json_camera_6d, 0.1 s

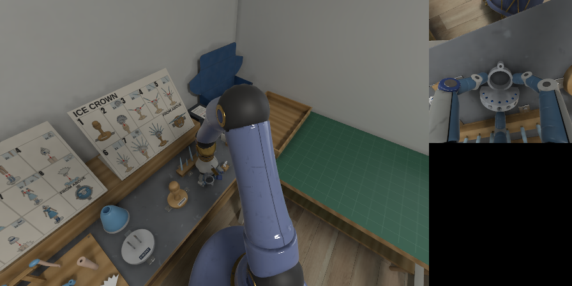R -31 156 834, 0 69 73, -100 4 -3, 44, tips 0 -33 145, 26 16 144, -24 13 144. Base. Camera 726, 0 -69 -73
{"arm": {"position": [-0.031, 0.156, 0.834], "rotation": [0.053, 0.724, -0.687, -0.999, 0.042, -0.033], "gripper": 0.044, "thumb": [0.000, -0.033, 0.145], "index": [0.026, 0.016, 0.144], "middle": [-0.024, 0.013, 0.144]}, "base": [0.000, 0.000, 0.000]}

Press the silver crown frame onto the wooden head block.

{"arm": {"position": [-0.031, 0.159, 0.836], "rotation": [0.053, 0.723, -0.689, -0.999, 0.041, -0.034], "gripper": 0.028, "thumb": [0.000, -0.024, 0.143], "index": [0.017, 0.008, 0.142], "middle": [-0.017, 0.010, 0.142]}, "base": [0.000, 0.000, 0.000]}
